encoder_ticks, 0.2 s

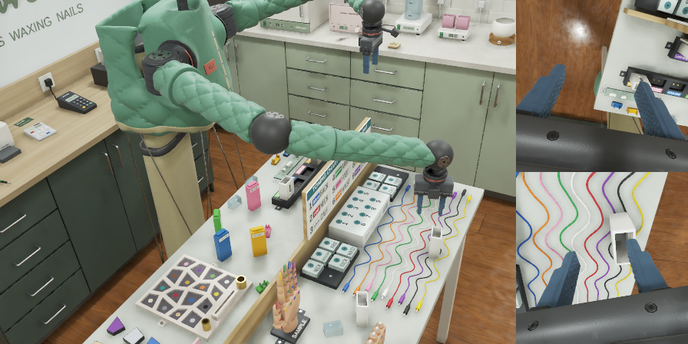R joints 89 33 -107 63 -83 74 -68, 992 -310 152, -1 -1 -100, 99 12 -1, 51. L joints 101 50 -94 114 98 -91 52, 711 199 398, 0 0 -100, -21 -98 0, 75. Torso joints 827. Base. Camera 1003 -1681 1246, -32 76 -57, 94 33 -9
3058,2425,830,2765,1100,2891,1276,51,3195,2613,983,3341,3158,1012,2637,75,827,0,0,2048

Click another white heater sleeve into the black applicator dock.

3029,2400,838,2680,1108,2875,1279,51,3195,2613,983,3342,3158,1012,2637,75,827,0,0,2048
